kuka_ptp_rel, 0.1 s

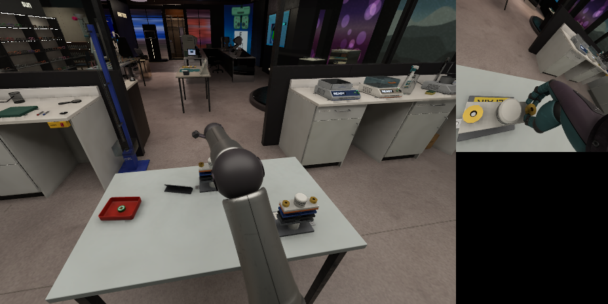R joints -10 41 -15 63 -17 48 47, 727 -34 155, 0 0 -100, 80 -60 0, 21, tips 14 28 124, 24 63 125, 6 66 126, -10 43 56, -22 42 51. Torso joints 586. Base. Camera 29 131 673, 81 -22 -54, -26 -97 0

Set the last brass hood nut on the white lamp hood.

PTP_REL {A1 6.66, A2 -0.30, A3 7.71, A4 0.67, A5 3.68, A6 -2.04, A7 -14.26}
GRIP(31.1)
SET_index({index_x -0.1, index_y 2.3, index_z -0.1})
SET_middle({middle_x 0.0, middle_y 1.4, middle_z 0.0})
SET_ring({ring_x 0.1, ring_y -1.2, ring_z 2.1})
